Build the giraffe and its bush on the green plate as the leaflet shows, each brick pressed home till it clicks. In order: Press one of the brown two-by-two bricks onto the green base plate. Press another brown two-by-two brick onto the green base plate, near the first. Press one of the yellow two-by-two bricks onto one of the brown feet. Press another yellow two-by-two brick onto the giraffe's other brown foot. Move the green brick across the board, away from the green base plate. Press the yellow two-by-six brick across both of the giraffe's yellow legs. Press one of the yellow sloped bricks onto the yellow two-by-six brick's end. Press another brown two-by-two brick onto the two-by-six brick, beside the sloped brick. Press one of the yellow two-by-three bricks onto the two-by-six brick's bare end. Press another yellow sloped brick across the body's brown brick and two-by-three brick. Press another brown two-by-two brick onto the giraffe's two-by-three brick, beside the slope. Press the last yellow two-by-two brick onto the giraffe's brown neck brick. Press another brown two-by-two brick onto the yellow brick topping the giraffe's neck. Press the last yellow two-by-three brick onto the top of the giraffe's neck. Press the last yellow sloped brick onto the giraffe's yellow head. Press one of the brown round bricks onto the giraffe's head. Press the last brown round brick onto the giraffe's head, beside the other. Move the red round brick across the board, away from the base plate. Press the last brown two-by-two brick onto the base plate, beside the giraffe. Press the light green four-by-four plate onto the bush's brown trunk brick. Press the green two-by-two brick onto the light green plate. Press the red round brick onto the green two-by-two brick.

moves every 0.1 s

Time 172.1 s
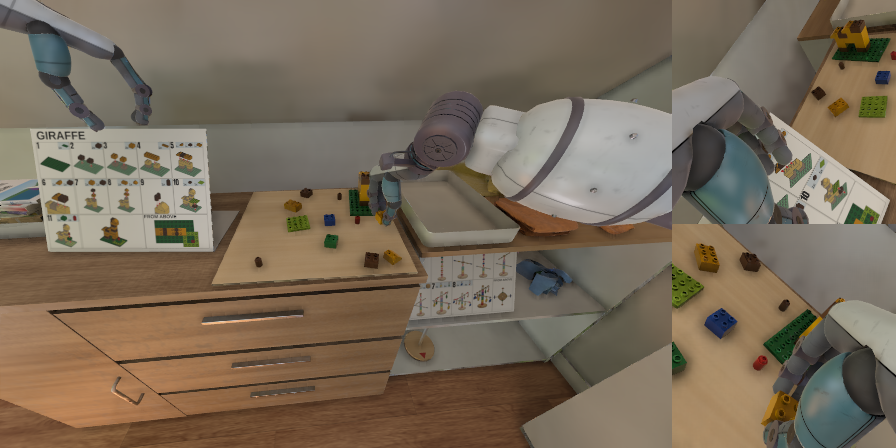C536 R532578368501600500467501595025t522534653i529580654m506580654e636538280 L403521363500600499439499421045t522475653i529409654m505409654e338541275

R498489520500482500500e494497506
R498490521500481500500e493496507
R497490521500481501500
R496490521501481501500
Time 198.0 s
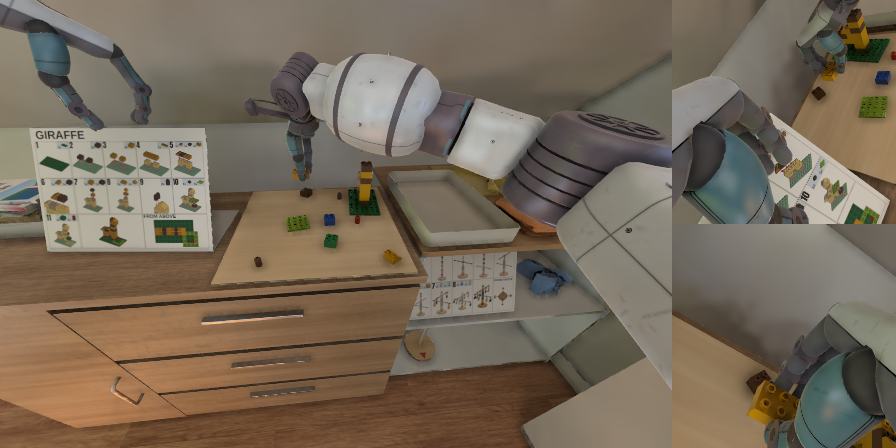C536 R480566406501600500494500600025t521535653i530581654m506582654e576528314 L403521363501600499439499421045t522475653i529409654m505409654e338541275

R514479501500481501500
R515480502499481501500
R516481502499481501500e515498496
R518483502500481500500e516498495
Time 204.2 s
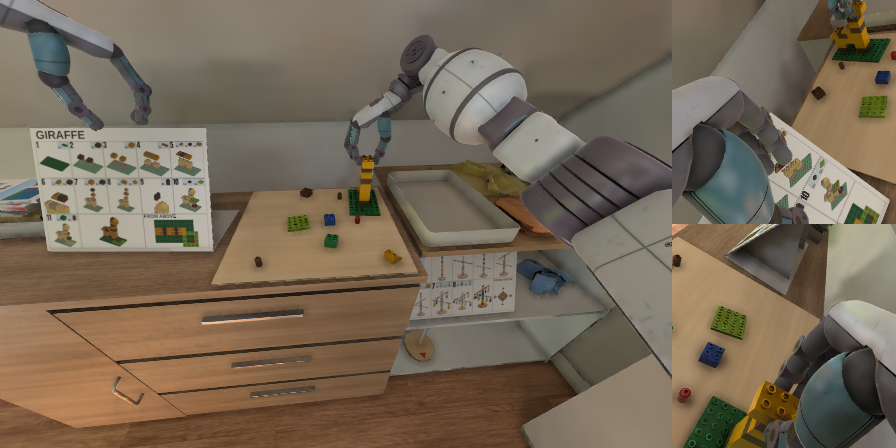C536 R526559409500600499400500504027t521534653i530581654m506582654e585536312 L403521363500600499439499421045t522475653i529409654m505409654e338541275

Ri500501500
R501500500t500500499m500501500
R501499500t500499500i500501500m500502500 L503502500500499500500
R500493500t500494500i500505500m500506500 L518508498500495500500
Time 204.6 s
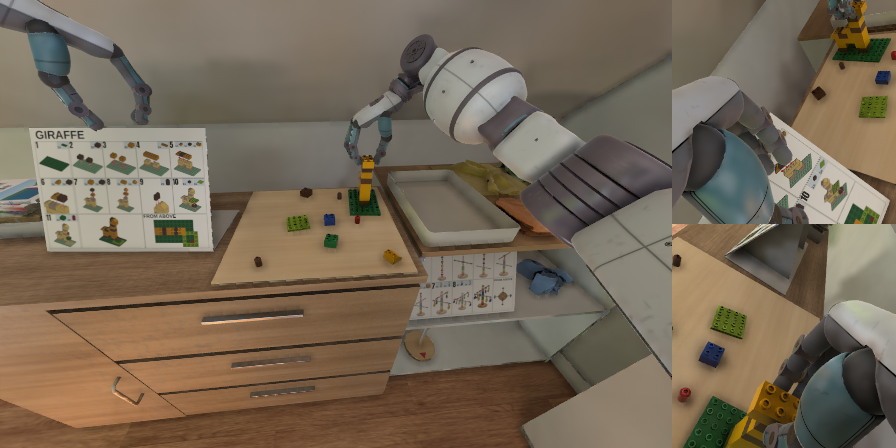C536 R526559409500600498400500504031t521532653i530583654m506584654e585536312 L403521363500600499440499420045t522475653i529409654m505409654e338541275

R501486499500501500500t500491500i500510500m500508500 L535516496500491500500
R510478493500504500500t500493500i500508500m500506500 L546521494500488500500i501500500
R521474487500507500500t500497500i500503500m500502500 L550522493500486500500
R533475480501511500500e547497483 L553522493501486500500
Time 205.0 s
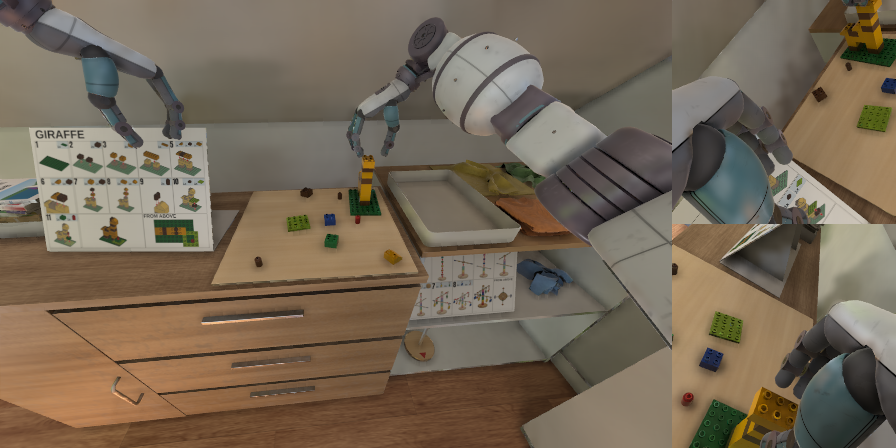C536 R530551406501600498400501509046t521525653i530591655m506591654e590534310 L420529361501600499454499411045t522475653i530409654m505409654e340543278

R541479475500513500500e556501475 L553522493501486500500
R545484473500514501500e557506472 L552522493500486500500
R545486472500514501500e554506470 L551522493500487500500
R545490472500514501500e551504469 L551523494500487500500
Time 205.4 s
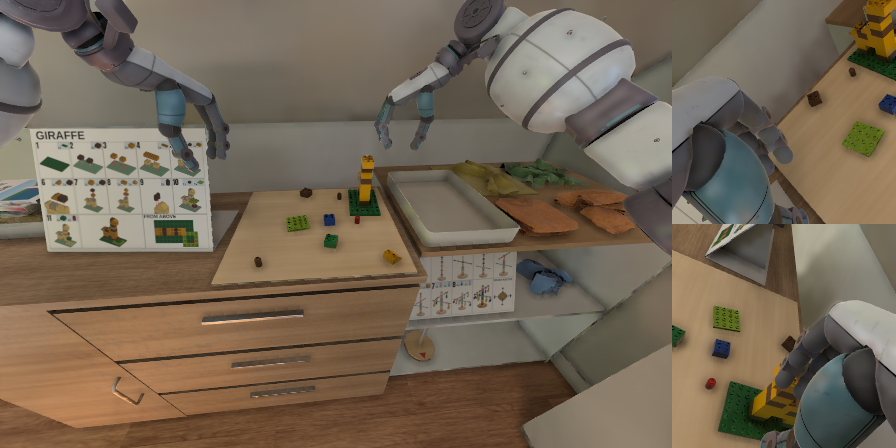C536 R547544395500600499404501529045t521525653i530590654m506591654e613535299 L442539358501600499472500404045t522475653i530409654m505409654e347546290

R546493472499514501500e548505466 L551523494500486500500
R547496472499514501500e545506464 L551523493500486501500e534505541
R547497472500514500500e543506463 L552523493500487501500e534493537
R546498471500514500500e540505461 L552522493500487501500e532479534
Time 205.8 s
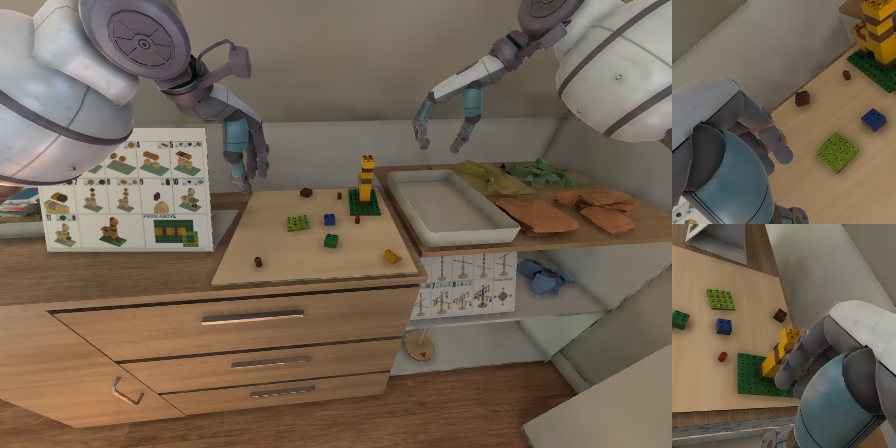C536 R566541383500600499412500548045t521525653i530590654m506590654e632537283 L463549355501600499492499400045t522475653i530409654m505409654e361548306

R545499471500514500500e538504460 L551522493501486500500e534471531
R546500471499514500500e535504458 L550522493501486500500e539471532
R546500471499514501500e532503458 L551522494500486500500e543468532
R546501472500514501500e530503457 L552522494500487500500e547463530
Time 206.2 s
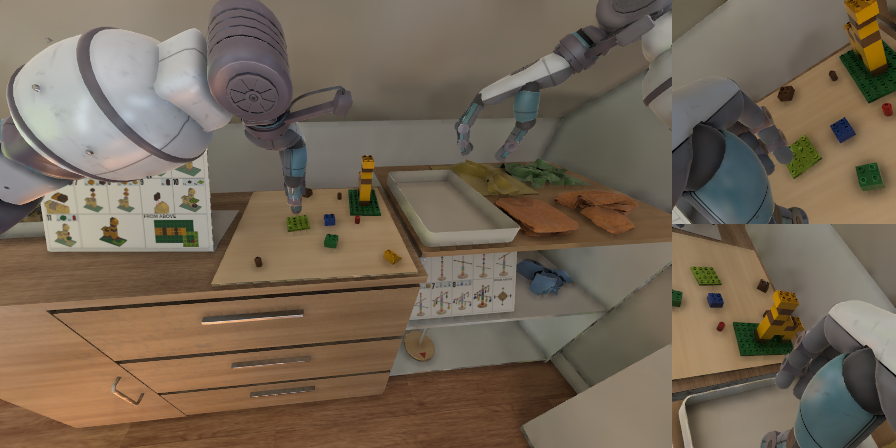C536 R586541371500600499424500565045t521525653i530590654m506590654e647539266 L485558352501600500513500401045t522475653i530409654m505409654e377535320

R546501472500514500500e527501457 L551522493500486500500e551459528
R546500471500514500500 L550523493500486500500e555460525
R544498472500513500500 L550522493500486500500e560458521
R538499476500512500500 L551522493500487500500e564458517
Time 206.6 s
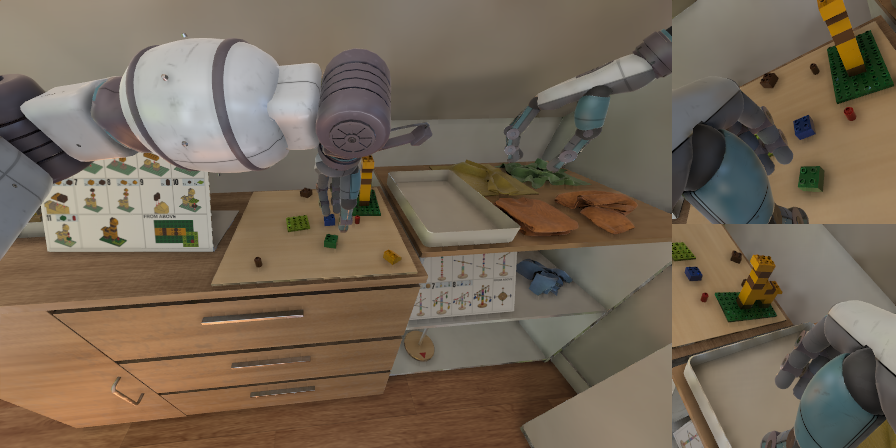C536 R605541359499600500439500579045t521525653i530590654m506590654e658539247 L506568349500600499533499406045t522475653i530409654m505409654e400518330

R530501481499510500500 L551522494501487500500e569457512
R518501489 L550522494501487500500e571455506
L548521494500487500500e569461502
R500500500500500499500 L541520495500488500500e561480502
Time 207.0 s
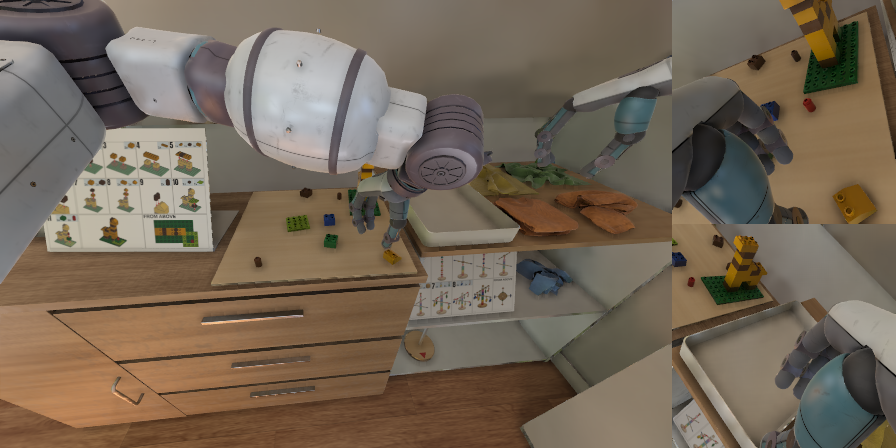C536 R613541353499600499446500584045t521525653i530590654m506590654e661539239 L527578346500600500551500414045t522475653i530409654m505409654e430501333

L532517497500491500500e545499504
R499500501 L518510498e524504503
L506503499500499499500
hold
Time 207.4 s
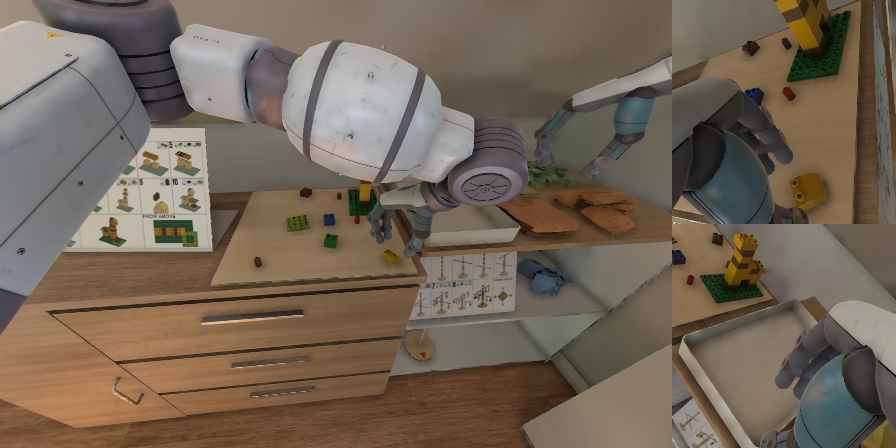C536 R613541353500600499447500584045t521525653i530590654m506590654e661539238 L536582344500600500558500419045t522475653i530409654m505409654e442500334

hold
hold
hold
R501500501 L501500500
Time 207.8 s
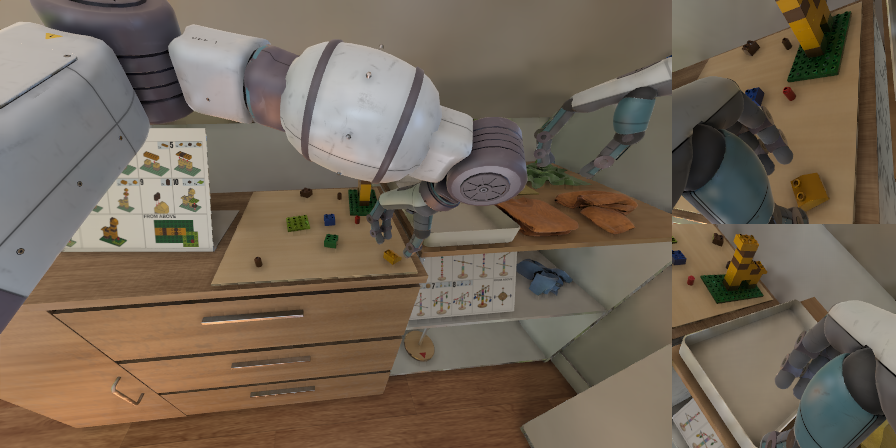C536 R613541353500600499446500584045t521525653i530590654m506590654e661539239 L536582344500600500558500418045t522475653i530409654m505409654e442501334

R501500501 L501500500
hold
hold
L501508505
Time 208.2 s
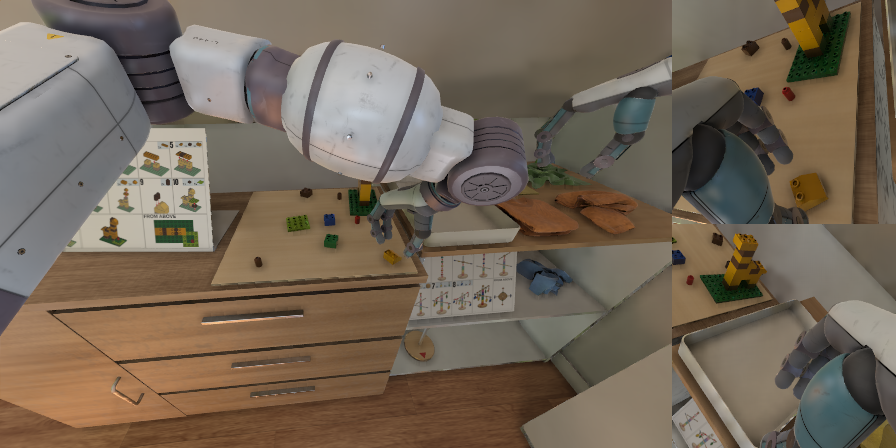C536 R613541353500600499446500584045t521525653i530590654m506590654e661539239 L537582345500600500558500418045t521475653i530409654m505409654e442501334

L501515510
L501520509
L501519504
L500516501501501500500
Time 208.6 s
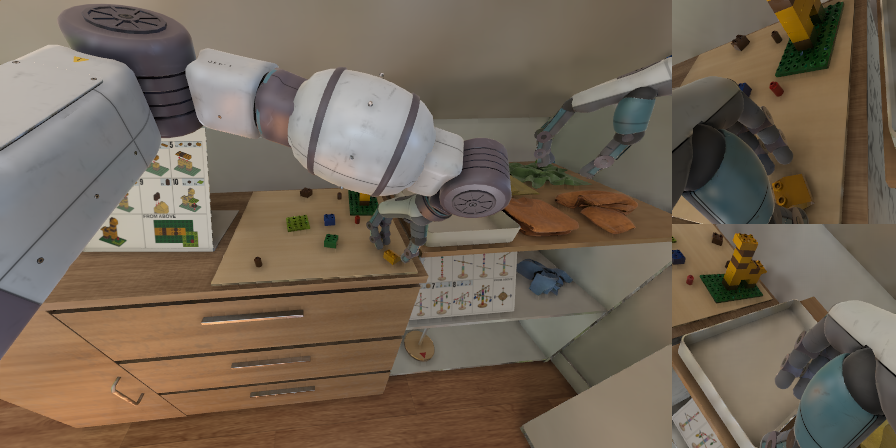C536 R613541353500600499446500584045t521525653i530590654m506590654e661539239 L537590347500600500558500418045t522475653i530409654m505409654e443505335

L500513500e504504501
L500508500
hold
hold
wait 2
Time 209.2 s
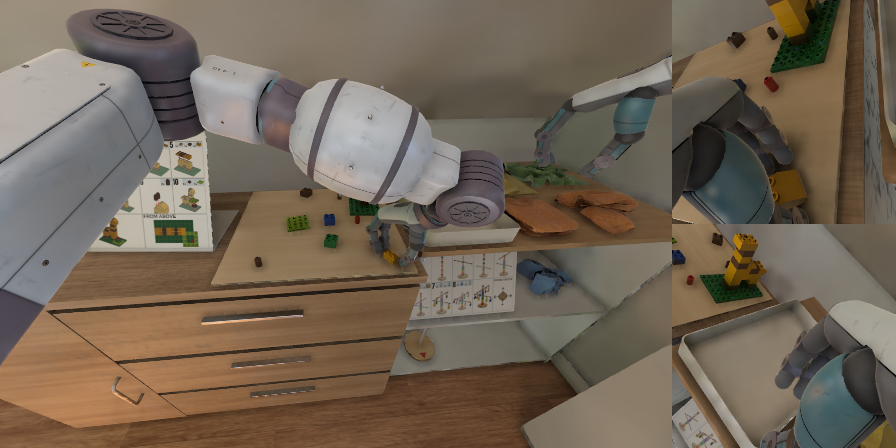C536 R613541353500600499446500584045t521525653i530590654m506590654e661539239 L537593348500600500557500418045t522475653i530409654m505409654e444506336

hold
L499500499
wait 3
Lt500497500i500502500m501503500
Lt500496500i500504500m501505500
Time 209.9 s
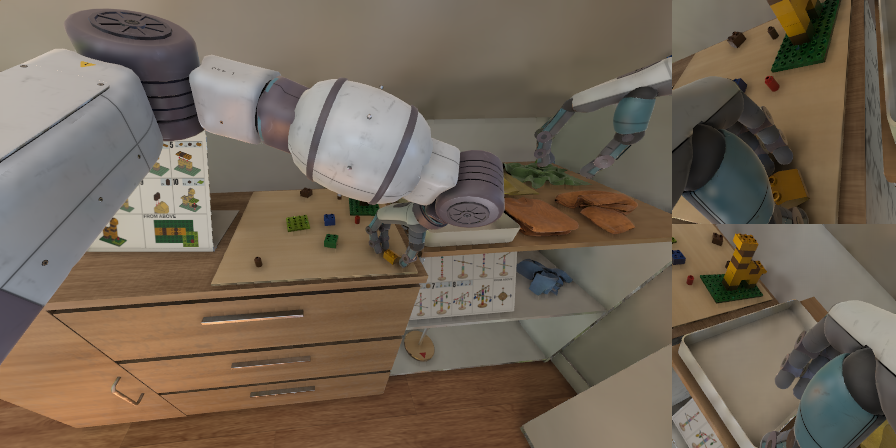C536 R613541353500600499446500584045t521525653i530590654m506590654e661539239 L537593347500600500557500418045t522475653i530409654m505410654e444506336

Lt500496500m500505500
Lt500496500i500504500m500505500
Li500504500m500505500
Lt500497500m500505500
